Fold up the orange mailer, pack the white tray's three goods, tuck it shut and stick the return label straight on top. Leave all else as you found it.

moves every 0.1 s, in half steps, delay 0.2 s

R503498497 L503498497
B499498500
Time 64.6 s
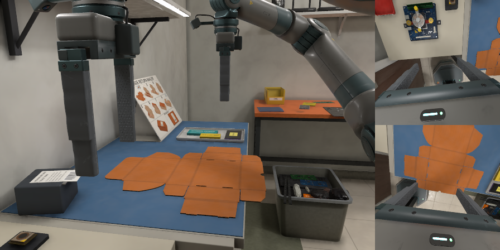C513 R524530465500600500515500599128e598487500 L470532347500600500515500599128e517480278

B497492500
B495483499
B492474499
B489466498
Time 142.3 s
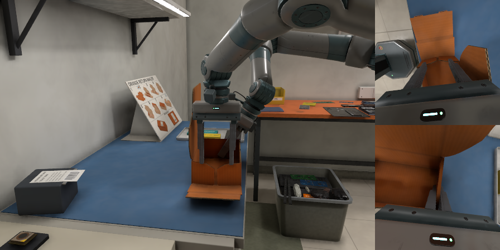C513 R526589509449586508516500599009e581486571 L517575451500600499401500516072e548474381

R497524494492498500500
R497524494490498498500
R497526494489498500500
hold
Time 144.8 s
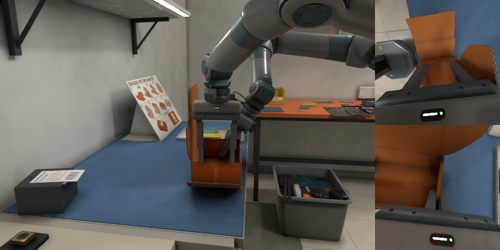C513 R526589509450586508516501599009e581486571 L517575452499600499401500516074e548474381

hold
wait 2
R497524497497498500500 L500534500503500500506
R499516496 L500538500
R500508497500498500500e497496494 L500544500
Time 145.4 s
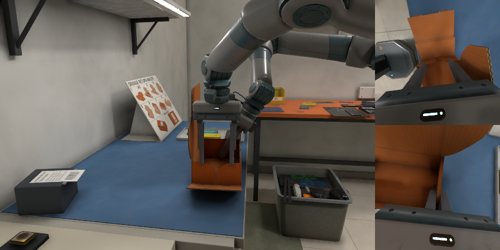C513 R526590509450586508516501599009e581487571 L517575452500600499401500516073e548474381

R502500496e499494496 L503548500
R502498493
R500498492500498500510 L504548499500500497500
R500498492500498503505
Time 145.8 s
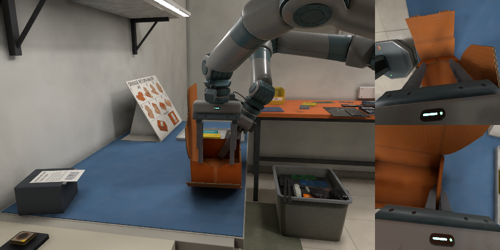C513 R526590509450586508516500599009e581486571 L516575452498600500401498516077e548474380

R496498496501500504500
R489500500501500510500
R479498501502500514500
R472496502502500520500
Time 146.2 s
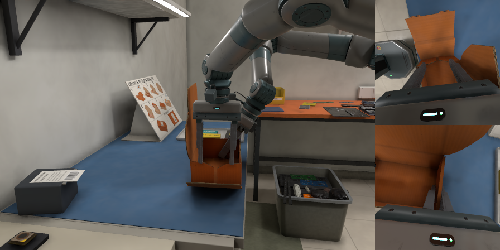C513 R526589508449586508516500599015e580486570 L516575452498600500401498516077e548474381

R465496503502500523500
R460496504503498527500
R460496504505498528500
R460496504505500528500
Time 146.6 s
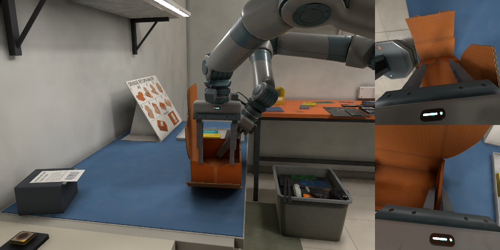C513 R523588508441580510516500599015e580488570 L516575452498600499401498516077e548474381

R460496504505500528500
R463496504503500527500
R466496504503500524500
R473498503504500519500
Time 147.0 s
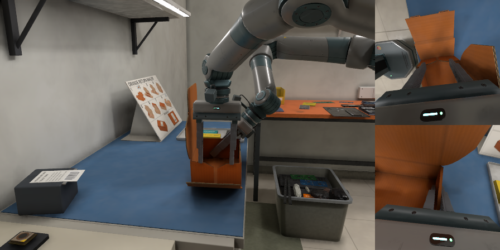C513 R518587509430570511516500599015e579493570 L516575452498600499401498516077e548474381

R479498501502500514500
R486500499 L504542499
L504536499
L504534499
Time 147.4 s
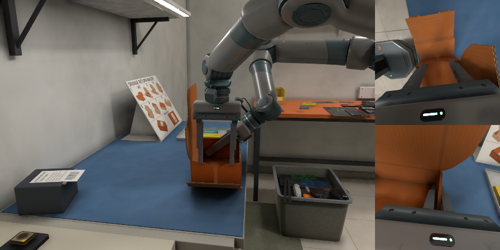C513 R513587510422562512516500599015e579497570 L516575452498600499401498516077e548474381

hold
hold
R494502500
R490500498
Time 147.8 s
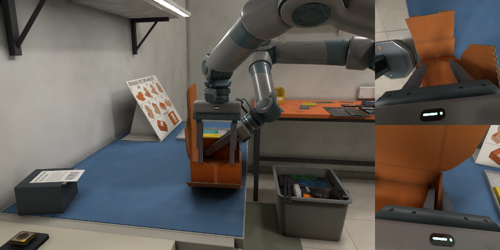C513 R513587510421560513516500599015e579498570 L516575452498600500401498516077e548474381

R486502499
R486502499 L504534499500502497505
R491502503
R497502503501500501496 L504534499
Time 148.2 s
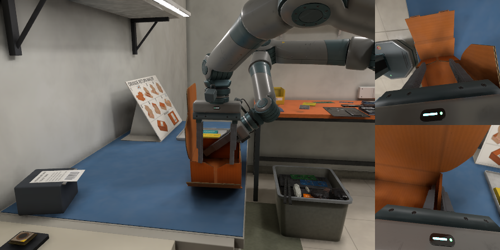C513 R512587510421560513516500599015e578498570 L516575452498600500401498516077e548474381

R500502503
R501502501501500499496
R501502499501500499497 L506534497
R501504499
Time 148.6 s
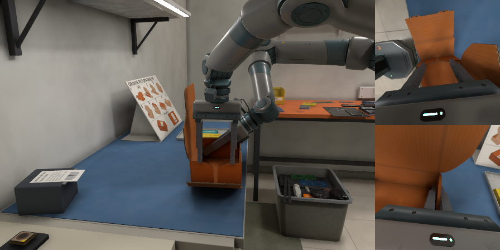C513 R511586511421560513515500599010e579498570 L516574452498600499401498516080e548473381

R500506497500500500497e496498493
R499512499e496506493
R497516497501500504500e495518491
R496520496503500509500e488520481 Le494518505
